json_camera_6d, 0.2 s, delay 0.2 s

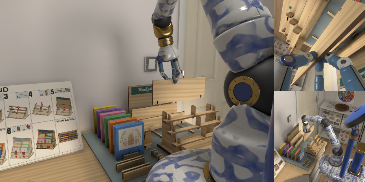R 152 -46 808, 23 92 32, -51 -16 84, 0, tips 0 -12 145, 3 3 145, -6 3 144. Base. Camera 382, -1 -98 -19
{"arm": {"position": [0.152, -0.046, 0.808], "rotation": [-0.828, 0.359, -0.430, -0.510, -0.165, 0.844], "gripper": 0.000, "thumb": [0.000, -0.012, 0.145], "index": [0.003, 0.003, 0.145], "middle": [-0.006, 0.003, 0.144]}, "base": [0.000, 0.000, 0.000]}

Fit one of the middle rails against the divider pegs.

{"arm": {"position": [0.175, -0.052, 0.764], "rotation": [-0.826, 0.366, -0.429, -0.510, -0.159, 0.845], "gripper": 0.028, "thumb": [0.000, 0.013, 0.129], "index": [-0.024, -0.014, 0.116], "middle": [0.022, -0.013, 0.118]}, "base": [0.000, 0.000, 0.000]}
